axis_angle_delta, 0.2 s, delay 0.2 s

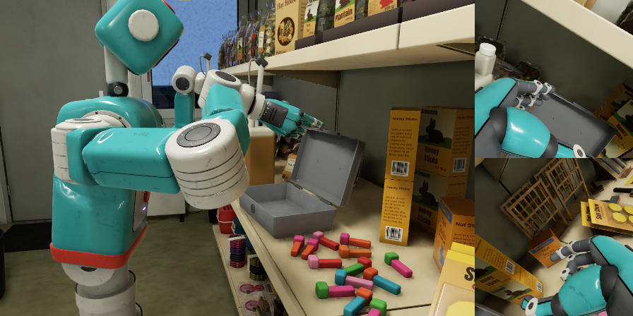R 397 -34 279, 71 67 -22, 61 -74 -29, 27, tips 10 6 82, 10 57 83, 4 29 49, -7 26 43, -14 26 40. L 291 277 324, 80 -57 -19, -56 -82 10, 63, tips 10 8 81, 14 -69 82, 3 -70 83, -8 -70 80, -19 -69 68. Camera 282 -655 340, -1 98 -21, 100 1 0

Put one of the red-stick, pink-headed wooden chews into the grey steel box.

right position: 2.6 -2.3 -7.7; rotation: -0.46 0.84 -0.29 15.9; gripper: 2.2; thumb: 0.0 0.3 0.0; index: 0.0 -0.3 0.0; middle: 0.0 -0.1 0.0; ring: 0.0 0.1 0.0; little: 0.1 0.0 0.0
left position: 0.0 0.0 0.0; rotation: 0.64 -0.73 -0.23 0.1
